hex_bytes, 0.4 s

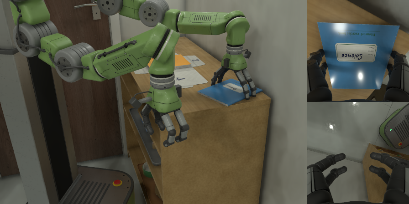R 5 470 752, 0 100 0, -54 0 84, 55, tips 18 -35 135, 18 35 135, -18 36 136, -18 -36 136. L 277 539 1181, 1 100 0, 60 0 -80, 126, tips 18 84 140, 18 -84 140, -18 -85 140, -18 84 140. Base. Camera 545, -2 44 90, 100 5 0

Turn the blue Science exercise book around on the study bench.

8008008008008008009138008008008008008008008008008008008007A17D480080A7FC2620007FF7EE8078008188108008158098007EB804800800800
